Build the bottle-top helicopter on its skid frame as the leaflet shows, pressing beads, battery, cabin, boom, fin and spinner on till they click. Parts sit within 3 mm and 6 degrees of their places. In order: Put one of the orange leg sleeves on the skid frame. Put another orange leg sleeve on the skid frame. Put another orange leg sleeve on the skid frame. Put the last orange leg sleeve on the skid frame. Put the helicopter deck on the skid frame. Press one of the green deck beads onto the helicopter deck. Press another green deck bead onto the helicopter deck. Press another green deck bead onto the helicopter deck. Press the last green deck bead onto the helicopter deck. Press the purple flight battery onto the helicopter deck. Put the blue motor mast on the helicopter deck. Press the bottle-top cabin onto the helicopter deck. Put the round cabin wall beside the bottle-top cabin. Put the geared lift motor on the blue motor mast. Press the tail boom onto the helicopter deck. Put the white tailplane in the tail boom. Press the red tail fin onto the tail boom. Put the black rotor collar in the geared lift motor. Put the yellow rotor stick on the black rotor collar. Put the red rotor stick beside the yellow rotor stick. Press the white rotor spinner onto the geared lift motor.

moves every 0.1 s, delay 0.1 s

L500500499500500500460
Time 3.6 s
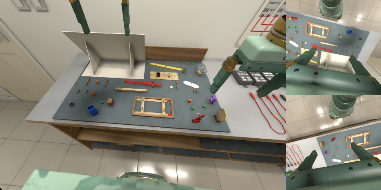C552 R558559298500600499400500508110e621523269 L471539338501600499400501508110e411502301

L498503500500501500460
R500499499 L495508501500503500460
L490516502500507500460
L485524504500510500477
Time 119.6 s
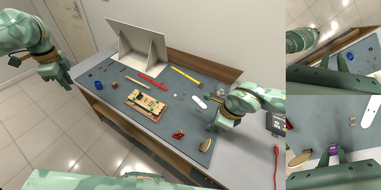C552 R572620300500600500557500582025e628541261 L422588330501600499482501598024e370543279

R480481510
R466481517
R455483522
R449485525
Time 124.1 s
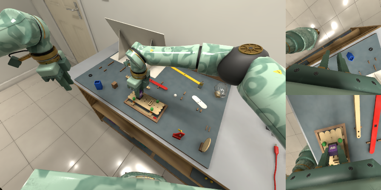C552 R492613339500600499557501582025e554543306 L422588330501600499482501598024e370543279

hold
hold
hold
R501500500500500499511 L501502503500496500520
L503504507500491500500
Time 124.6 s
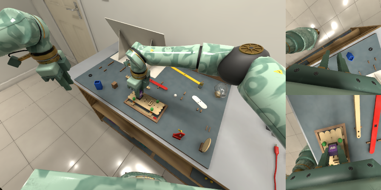C552 R492613339500600499557501582025e555543306 L422588330501600499482501598024e370543279

L504506512500485500500
L505508516500479500500
R499494499 L507511521500472500500
R500486499 L509514526501467500500
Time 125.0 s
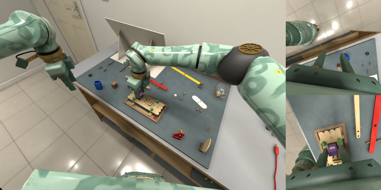C552 R492613339501600499557500582036e554543306 L423591335501600499462501592044e373544283

R502477499 L510514529501465500500
R506470498 L509515529500464500500
R520467495500502500500 L509515528501464500500
R535469491500503500500 L509515528501464500500
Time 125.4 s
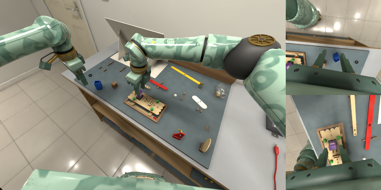C552 R494603339501600499557500582036e560535306 L427598349501600498418502557044e382545293

R546475488500504501500 L510515527501466500500
R551482487499505500500 L509516525501468501500
R552488487499505500500 L507516521501473501500
R552491486499505500500 L505515517501479500500
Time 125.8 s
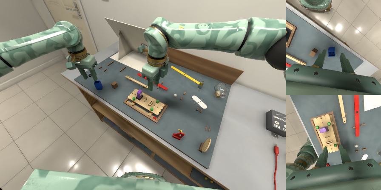C552 R514593334500600500562500578036e581528301 L431605360500600498401500511044e390547301

R553492486499504499500 L504512510501486500500
R554493486499504499500 L502509505501493500500
R554494486500505499500 L500504502501497500500
R554494486500505499500 L500501500
